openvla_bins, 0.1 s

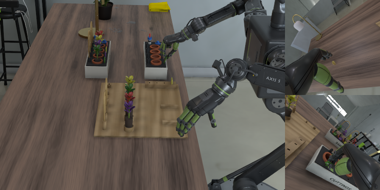R 120 -197 2201, -28 82 50, -96 -24 -14, 0, tips 15 39 124, 24 53 126, 7 53 126, -10 42 56, -22 41 51. L 171 100 1367, -3 87 49, 96 -11 26, 96, tips 15 12 123, 21 -106 124, 4 -106 125, -13 -107 122, -28 -104 102. Base. Camera 1008, 3 -87 -49

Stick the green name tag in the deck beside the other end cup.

127 128 128 128 131 122 0 128 128 128 128 128 128 128 128 128 128 128 128 128 128 128 128 128 128 128 128 128 255 128 128 128 128 128 128 128 128 128 128 128 128 128 128 128 128 128 128
